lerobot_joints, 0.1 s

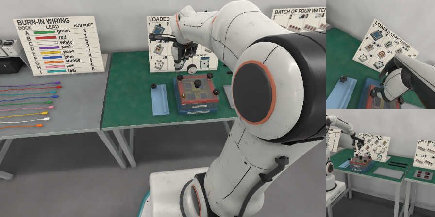R joints -3 2 112 -31 39 22, 633 10 165, -2 -1 -100, 97 -25 -1, 18, tips 21 38 177, 21 94 178, 9 62 105, -14 57 94, -30 56 85. Torso joints 416. Base. Head -6 54. Camera 14 149 673, 59 -6 -81, -10 -99 0
{"j1.pos": -3.3, "j2.pos": 2.1, "j3.pos": 111.7, "j4.pos": -30.7, "j5.pos": 38.6, "j6.pos": 21.7, "grip.pos": 14, "thumb_x.pos": 21.3, "thumb_y.pos": 38.1, "thumb_z.pos": 176.7, "index_x.pos": 21.5, "index_y.pos": 94.1, "index_z.pos": 177.6, "middle_x.pos": 8.9, "middle_y.pos": 61.5, "middle_z.pos": 105.4, "ring_x.pos": -14.0, "ring_y.pos": 57.1, "ring_z.pos": 93.8, "little_x.pos": -30.4, "little_y.pos": 55.7, "little_z.pos": 84.7, "t1.pos": 416.2, "forward.pos": 0.0, "left.pos": 0.0, "turn_left.pos": 0.0, "pan.pos": -6.0, "tilt.pos": 53.9}

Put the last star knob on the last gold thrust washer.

{"j1.pos": -2.0, "j2.pos": 3.0, "j3.pos": 111.7, "j4.pos": -13.0, "j5.pos": 33.9, "j6.pos": -2.1, "grip.pos": 14, "thumb_x.pos": 21.4, "thumb_y.pos": 38.0, "thumb_z.pos": 176.7, "index_x.pos": 21.1, "index_y.pos": 94.6, "index_z.pos": 177.6, "middle_x.pos": 8.7, "middle_y.pos": 61.5, "middle_z.pos": 105.4, "ring_x.pos": -14.3, "ring_y.pos": 57.2, "ring_z.pos": 94.1, "little_x.pos": -29.5, "little_y.pos": 55.7, "little_z.pos": 84.9, "t1.pos": 416.2, "forward.pos": 0.0, "left.pos": 0.1, "turn_left.pos": 0.0, "pan.pos": -6.1, "tilt.pos": 53.9}
